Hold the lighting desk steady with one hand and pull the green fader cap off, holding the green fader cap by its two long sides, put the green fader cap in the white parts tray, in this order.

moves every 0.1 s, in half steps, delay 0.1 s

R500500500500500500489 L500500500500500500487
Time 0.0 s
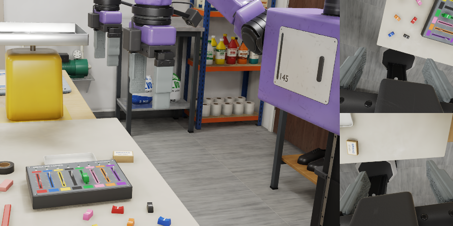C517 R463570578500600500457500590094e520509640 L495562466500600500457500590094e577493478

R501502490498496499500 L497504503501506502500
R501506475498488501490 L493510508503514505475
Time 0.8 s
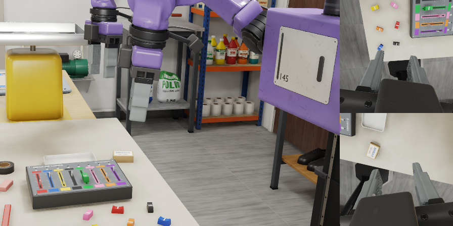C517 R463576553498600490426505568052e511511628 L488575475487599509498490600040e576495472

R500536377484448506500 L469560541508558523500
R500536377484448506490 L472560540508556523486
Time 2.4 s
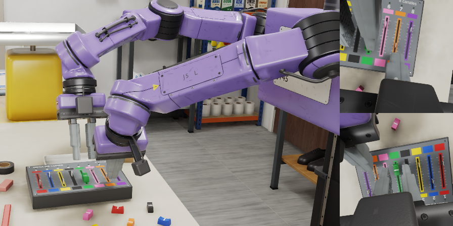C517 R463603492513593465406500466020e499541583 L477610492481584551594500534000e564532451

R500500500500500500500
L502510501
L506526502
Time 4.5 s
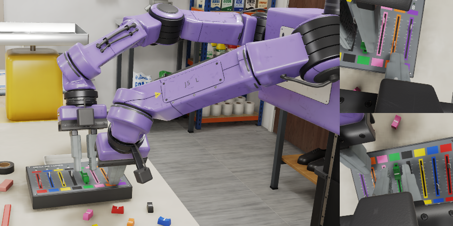C517 R464611492513593465406500466020e500544581 L478614493481584551594501535000e564533451

R498518499
hold
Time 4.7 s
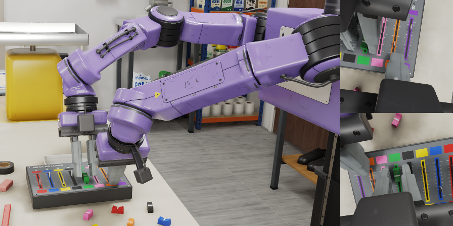C517 R464613492513593465406500465020e500545581 L478614493481584551594501535000e564533451

R498504499
hold
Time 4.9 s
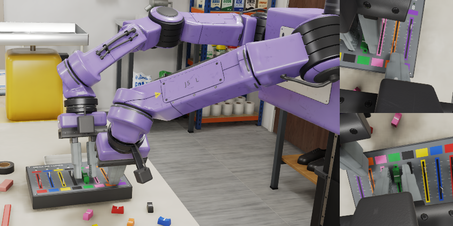C517 R464613492513593465406500465020e500545581 L478614493480584551594501535000e564534451

R498502499500500500480
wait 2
R499502498
hold
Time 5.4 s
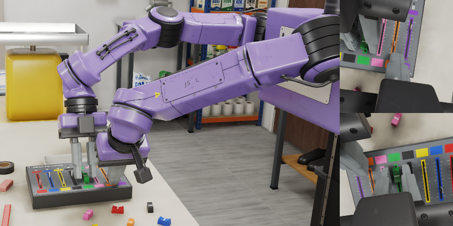C517 R464613492513593465406500465020e500545581 L478614493480584551594501535000e564534451

hold
hold
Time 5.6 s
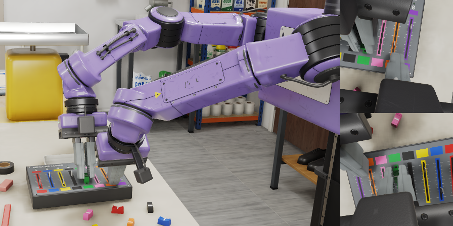C517 R464613491513593465406500465010e500545581 L478614493480583551594501535000e564534451

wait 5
R496504499
hold
R494504498
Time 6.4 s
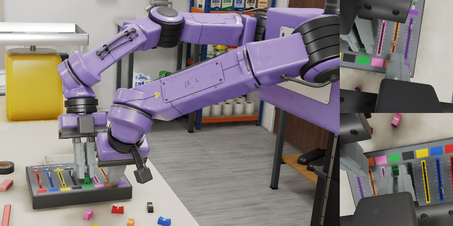C517 R464613491513593465406500465010e500545581 L478614493480584551594501535000e564534451

hold
hold
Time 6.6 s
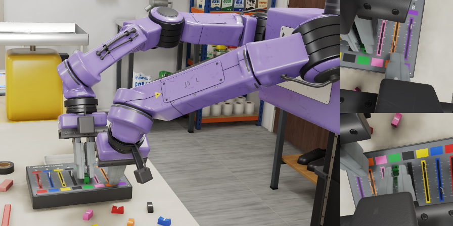C517 R464613491513593465406500465010e500546581 L478614493480584551594501535000e564534451

L500516500
hold
R494498498
R494490498
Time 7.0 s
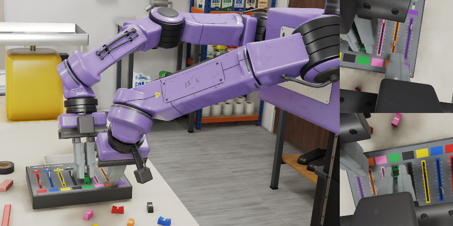C517 R464613491513593465406500465010e500546581 L478614493480584551594501535000e563534451

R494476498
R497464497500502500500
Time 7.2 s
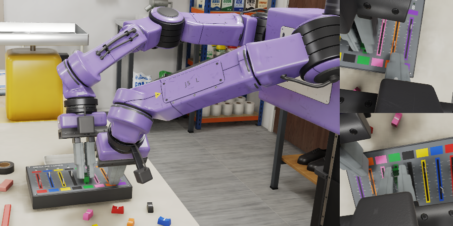C517 R464613492513593465406500465010e500545581 L478614493481583552594500535000e564534451

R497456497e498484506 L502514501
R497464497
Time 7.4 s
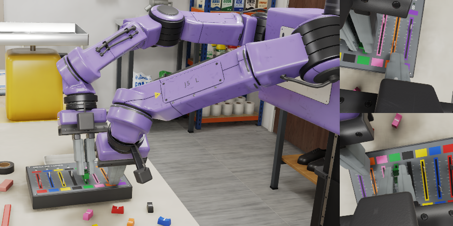C517 R464609491513593465406500466010e500543581 L478614493481584551594500535000e563534451

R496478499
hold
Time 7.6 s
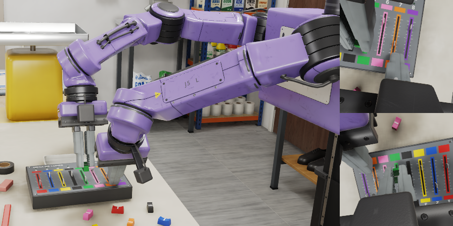C517 R464606491513593465406500466011e500542582 L478614493481584551594501535000e564534451

R498498499
hold
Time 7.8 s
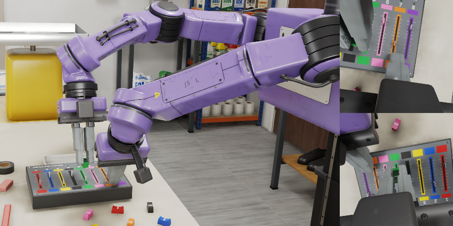C517 R464605491513593465406500466010e500542582 L478614493481584551594501535000e564534451

hold
R492500512 L502506499
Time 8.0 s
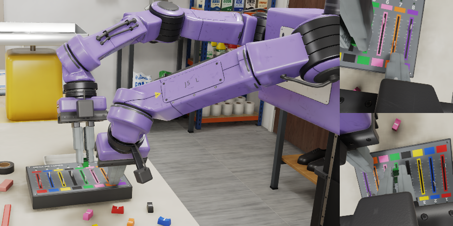C517 R464605491513593465406500466010e500542582 L478614493481584551594501535000e564534451

R484498533 L503496497499500498511
R473498565 L506482495
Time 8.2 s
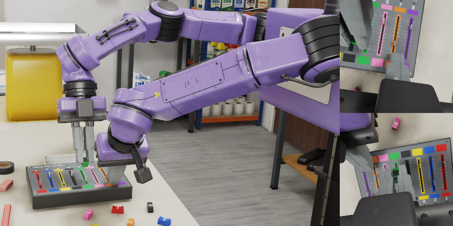C517 R463605494513593465406500466010e499541584 L478614492481584551594500534000e564533451

R466500590 L509464492500500500517
R461504607 L511454491
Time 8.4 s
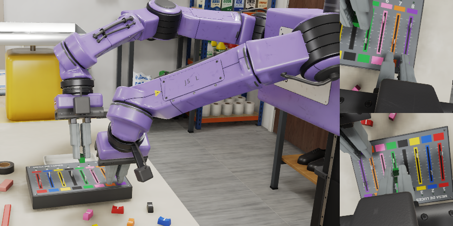C517 R460605501512593465406500466010e498540590 L478611491481584551594500535017e565531450

R460512611501498498500e492508585 L514454487500500500506
R460526609e494518577 L516458482
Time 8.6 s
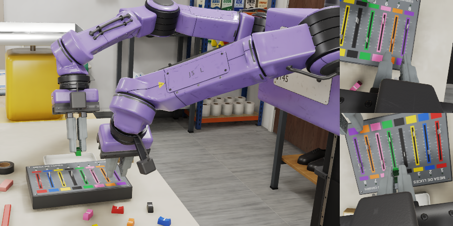C517 R456605511513593465406500466010e497540598 L480607491481584551594500535023e567528449

R460542601 L518460480500502500506
R468556580 L519462476
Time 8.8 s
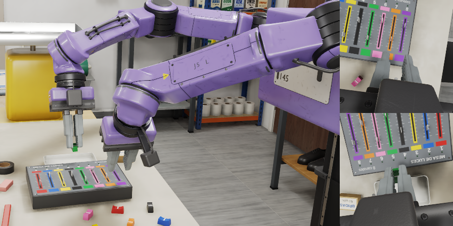C517 R452609521513593465406500465010e496543605 L481603489481584551594500535029e569526447

R479564558 L521464477500500500505
R488556534 L524468476
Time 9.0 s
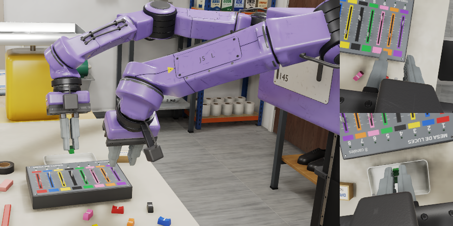C517 R450615527514593465406501465010e496545608 L483599487481584551594501534034e571524446

R496542515 L521474479501500498506
R498526506 L515482484
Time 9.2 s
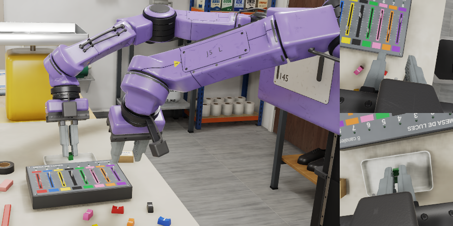C517 R449619529514593465406501465010e496547608 L485597485481584551594500535040e574522444

R500516500 L510490488
hold
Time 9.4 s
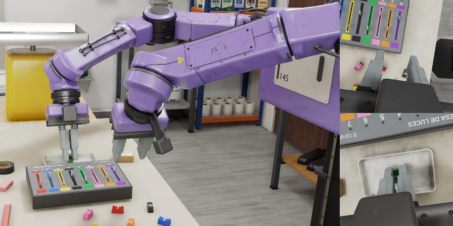C517 R449621529514593465406501465010e496548608 L486596483481584551594500534040e575521443

L502498499
hold
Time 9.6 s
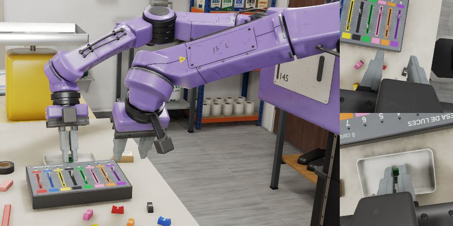C517 R449621529513593465406501465010e496548608 L486595483482584551594500534040e575521443

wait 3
R502500501
hold
R502500501
hold
hold
R500500500500500500518
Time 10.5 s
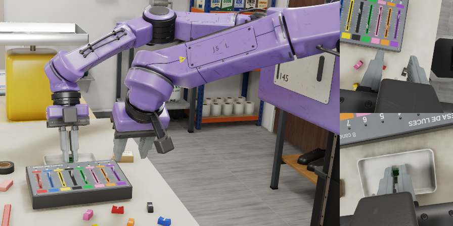C517 R449621529514593465406501465010e496548608 L486595483482584551594500534040e575521443

hold
hold
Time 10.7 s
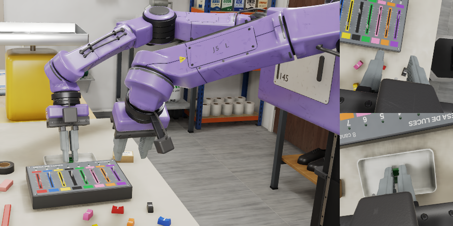C517 R449621529514593465406501465024e496548608 L486595483482584551594500534040e575521443

hold
R500498500
hold
R502486501
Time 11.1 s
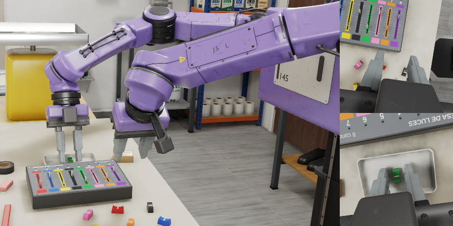C517 R449621529514593465406501465028e496547608 L486595483482584551594500534040e575521443

R502468501
R505440504
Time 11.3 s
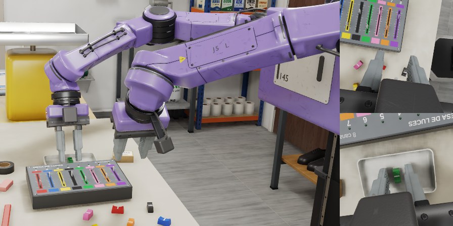C517 R450620529514593465406501465028e496546609 L486595483482584551594500534040e575521443

R513412506e506464529
R520404510
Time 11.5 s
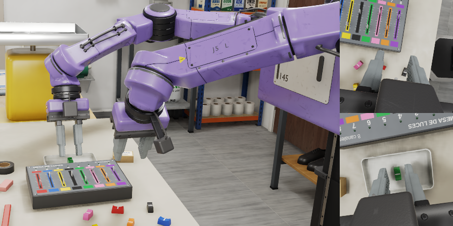C517 R450614529513593465406500465028e497543611 L486595483482584551594500534040e575521443

R523418513
R519446512
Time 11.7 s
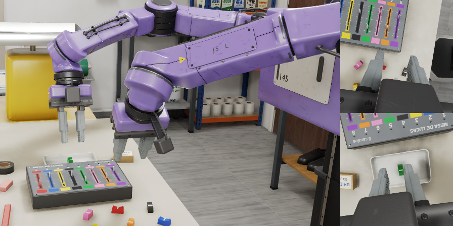C517 R452605530513593465406500465028e498539615 L486595483482584551594500534040e575521443

R512474508
hold
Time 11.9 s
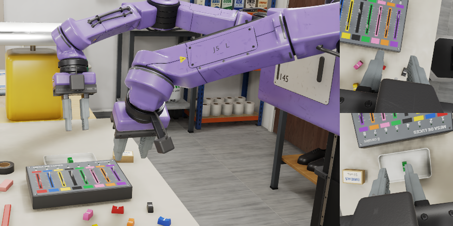C517 R454600532513593465406500465028e498538616 L487595483482584551594500534040e575521443

hold
R500500500
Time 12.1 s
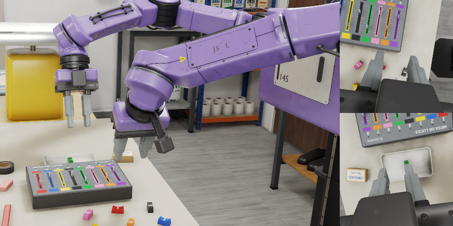C517 R454600532513593465406500465028e498538616 L486595483482584551594500534040e575521443

hold
hold
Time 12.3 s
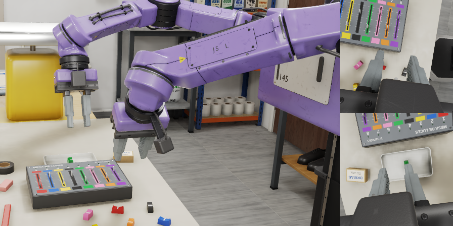C517 R454600532514593465406501465028e498538616 L486595483482584551594500534040e575521443

hold
hold
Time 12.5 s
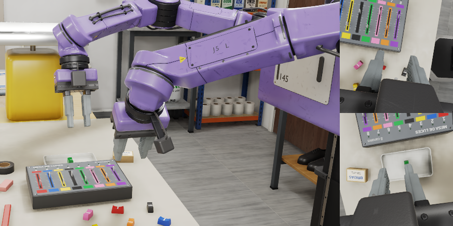C517 R454600532514593465406501465028e498538616 L486595483482584551594500534040e575521443

hold
hold
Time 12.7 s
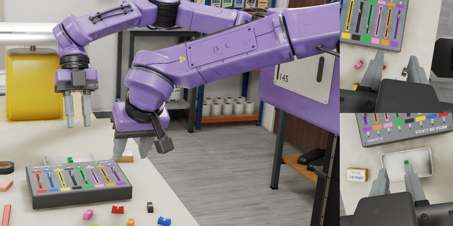C517 R454600532514593465406501465028e498538616 L486595483482584551594500534040e575521443

hold
hold
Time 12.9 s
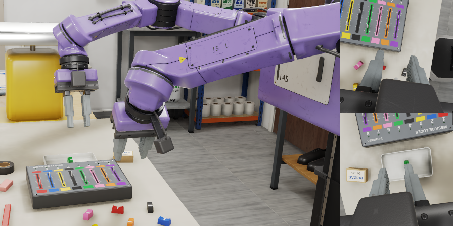C517 R454600532514593465406501465028e498538616 L486595483482584551594500534040e575521443

done
